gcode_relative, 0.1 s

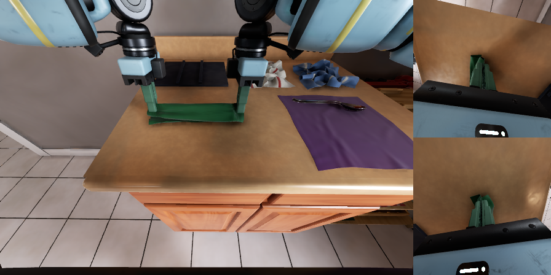R 540 -90 938, -16 1 -99, -99 3 16, 3. L 546 146 937, -16 3 -99, 99 -4 -16, 4. Base. Head 0 49. Camera 235 0 1160, 66 0 -75, 0 -100 0

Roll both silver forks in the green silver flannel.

T1 G91 G1 X-0.8 Y0.2 Z-0.7 A-0.2 B-3.5 C0.0 S4.8
T2 G91 G1 X-1.0 Y0.1 Z-0.9 A-0.2 B-3.5 C-0.2 S5.2
